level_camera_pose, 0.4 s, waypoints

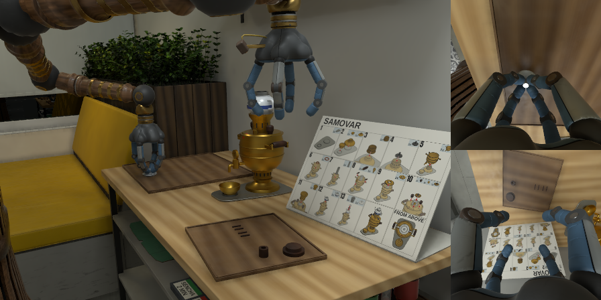R 134 124 975, 0 100 0, 31 0 95, 100, tips 0 -60 179, 60 0 179, 0 60 179, -60 0 179. L -311 414 1568, -1 100 0, 31 1 95, 13, tips 0 16 178, 16 0 178, 0 -16 178, -16 0 178. Base. Camera 451, -1 22 98, 100 4 0
R533531494500600500531500595100t500500500i500500500m500500500r500500500 L422604642499600500531501595013t500500500i500500500m500500500r500500500 B500500500

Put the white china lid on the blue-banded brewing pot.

R534531494500600500531500595100t500499500 L422603642500600499531501595000t500488494i484500492m500516492r516500492
